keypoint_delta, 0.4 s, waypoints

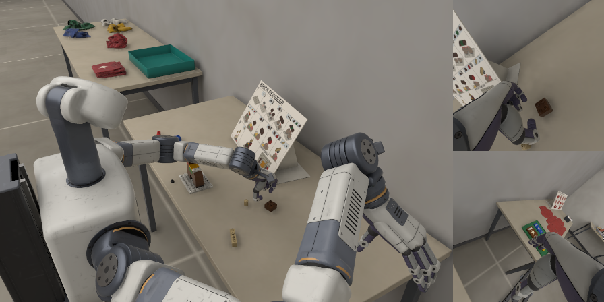R 292 525 455, 0 100 0, 80 0 -60, 96, tips 15 -12 123, 21 106 124, 4 106 125, -13 107 122, -28 104 102. L 120 814 1000, -1 100 0, -72 0 -70, 24, tips 17 -20 106, 16 -74 108, 7 -43 74, -10 -40 66, -21 -39 59. Base. Camera 853, -1 53 85, 100 2 0

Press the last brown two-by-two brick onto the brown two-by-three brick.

R500500500 L518513489506499501499499495t500500500m500500500r500500500l499500499 B500500500
